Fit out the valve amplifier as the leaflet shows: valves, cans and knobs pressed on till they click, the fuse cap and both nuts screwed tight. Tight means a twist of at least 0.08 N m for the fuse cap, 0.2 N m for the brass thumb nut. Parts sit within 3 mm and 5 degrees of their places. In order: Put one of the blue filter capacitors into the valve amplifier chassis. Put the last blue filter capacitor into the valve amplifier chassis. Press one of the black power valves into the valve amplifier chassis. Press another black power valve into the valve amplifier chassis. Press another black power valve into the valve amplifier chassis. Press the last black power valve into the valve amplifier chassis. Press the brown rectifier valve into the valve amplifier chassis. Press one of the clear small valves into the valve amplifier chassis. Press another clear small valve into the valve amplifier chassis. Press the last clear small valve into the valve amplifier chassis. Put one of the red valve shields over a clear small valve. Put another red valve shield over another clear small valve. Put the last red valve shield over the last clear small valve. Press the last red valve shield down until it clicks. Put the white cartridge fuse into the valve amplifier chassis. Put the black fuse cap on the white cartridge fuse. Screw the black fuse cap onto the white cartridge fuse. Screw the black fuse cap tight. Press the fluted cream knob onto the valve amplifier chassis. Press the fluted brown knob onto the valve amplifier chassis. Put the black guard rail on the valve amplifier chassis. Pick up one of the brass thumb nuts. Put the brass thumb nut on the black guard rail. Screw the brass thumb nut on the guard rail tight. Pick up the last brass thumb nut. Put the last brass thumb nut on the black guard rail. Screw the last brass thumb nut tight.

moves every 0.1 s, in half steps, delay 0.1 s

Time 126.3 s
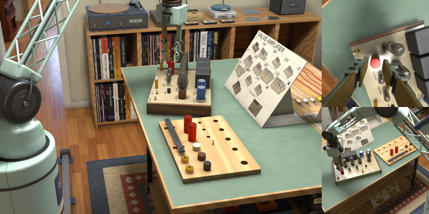C527 R514661715500600500586500448039e449517635

R505420446
R508438418
R510458402
R510474392
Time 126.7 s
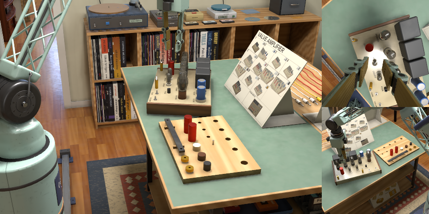C527 R516647702501600501586500448039e446509625

R511484390
R511492387
R511498387
R511500387
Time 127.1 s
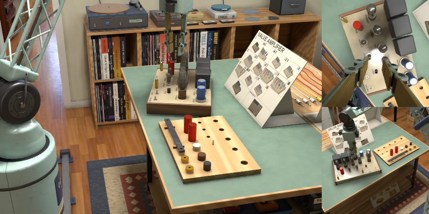C527 R518644676500600502586501448039e442499606

R511502387496502501503
R511502387
R511502387
R511500387
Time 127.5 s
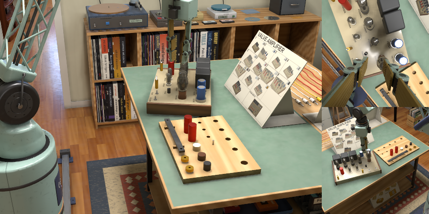C527 R520644655500600502585501447042e441495597

R511502387
R511502387
R510506388
R510508388
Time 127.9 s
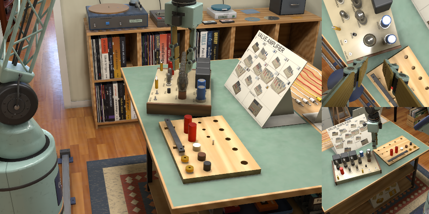C527 R523644631500600502585501447042e438491584

R511516390
R512526391
R510540395
R511556404
